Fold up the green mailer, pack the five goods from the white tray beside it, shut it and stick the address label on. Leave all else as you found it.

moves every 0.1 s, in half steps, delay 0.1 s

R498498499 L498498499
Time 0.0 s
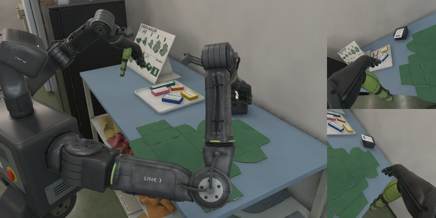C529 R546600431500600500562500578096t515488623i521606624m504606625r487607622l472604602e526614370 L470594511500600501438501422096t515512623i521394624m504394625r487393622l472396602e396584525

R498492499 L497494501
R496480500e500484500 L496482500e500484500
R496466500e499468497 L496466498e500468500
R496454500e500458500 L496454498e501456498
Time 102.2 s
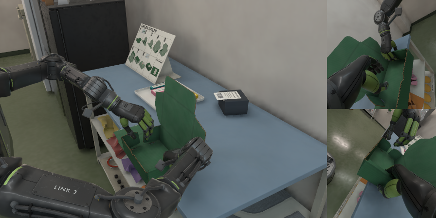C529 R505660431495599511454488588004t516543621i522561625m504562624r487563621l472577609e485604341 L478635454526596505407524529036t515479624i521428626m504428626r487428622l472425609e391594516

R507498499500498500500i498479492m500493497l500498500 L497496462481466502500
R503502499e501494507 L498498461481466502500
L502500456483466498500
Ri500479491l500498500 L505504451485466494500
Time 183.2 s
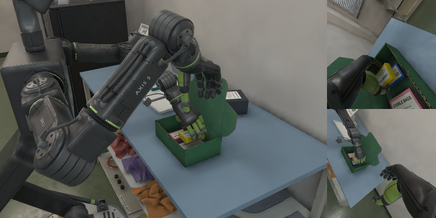C529 R520575403507600502554495584068t515505625i521588625m504588625r488588622l472590609e456576353 L524650476527595514454500589051t516488624i521422625m504422625r488427621l473412610e459595553

L497522501
L497516501t501484498i499510499m501505499
Lt500495500i500503500m500502500r500501500
L497502501t500501500i500499500m500499500r500499500
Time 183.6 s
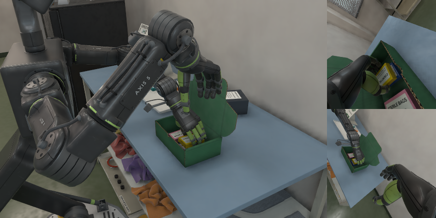C529 R520575403507600502554495584068t515505625i521588625m504588625r488588622l472590609e456576353 L524655476527595514454500589051t516488624i520422625m504422625r488427621l473412610e459597553

Lt500503500i500497500m500497500r500496500l500497499
Lt500504500i500495500m500495500r500494500l500495498
Lt499507500i500491500m500490500r500487501l500494498
Lt499504500i501493500m500493500r500487500l500498499
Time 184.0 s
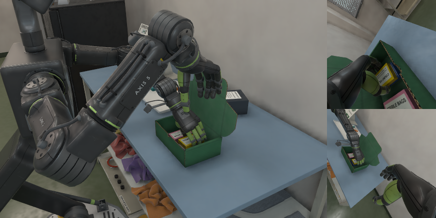C529 R520575403507600502554495584068t515505625i521588625m504588625r488588622l472590609e456576353 L524655476527595514454500589059t516492624i520418625m504418626r488423621l473409609e459597553

Lt499501500r500491500l499501500
Ll500503501
hold
L497488501
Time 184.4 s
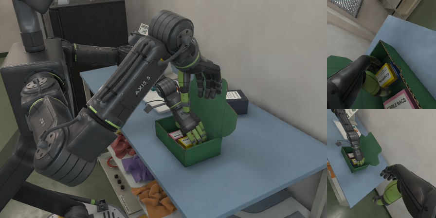C529 R520575403507600502554495584068t515505625i521588625m504588625r488588622l472590609e456576353 L524655476527595514454500589067t515495624i521412625m504412626r487412622l473410609e459597553

L497450501e506468502
L496412507500498500500t500503500i500497500m500497500r500497500l500497499e505448510
L482408530500492500500e497444530
L466426554500484500500r500497500
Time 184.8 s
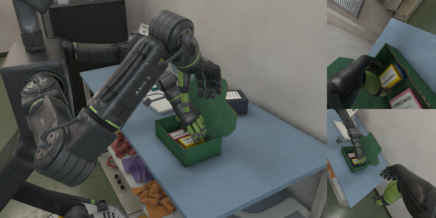C529 R520575403507600502554495584068t515505625i521588625m504588625r488588622l472590609e456576353 L524643477527595514453500588069t515496625i521411625m504411626r487411622l473409608e459588557

L452456579500478500500
L445480590499476502500
L443492595499474502500
L443494595501474503500
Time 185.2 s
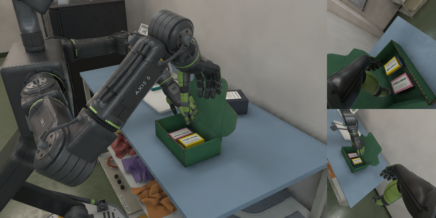C529 R520575403507600502554495584068t515505625i521588625m504588625r488588622l472590609e456576353 L513635494525595518440501580072t515497625i521410625m504410626r487409622l473407608e450585574

L441496595502474501500e442492570
L441496595502472501500e436488570
L442494597499472502500
L448496599499472502500
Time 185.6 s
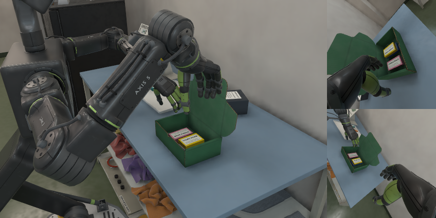C529 R520575403507600502554495584068t515505625i521588625m504588625r488588622l472590609e456576353 L501634514521595523425501566072t515497625i521410625m504410626r487409622l473407608e435583589

L466500602501472503500
L485506607502472501500
L506510609502472501500
L521514607502472501500e455502524
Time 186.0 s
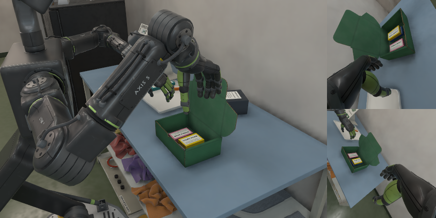C529 R520575403507600502554495584068t515505625i521588625m504588625r488588622l472590609e456576353 L495635536515595527413500549072t515497625i521410625m504410626r487409622l473407608e420584598

L529516608500472500500e463498518
L530514606500472500500
L527514607500472500500
L527514607500472500500
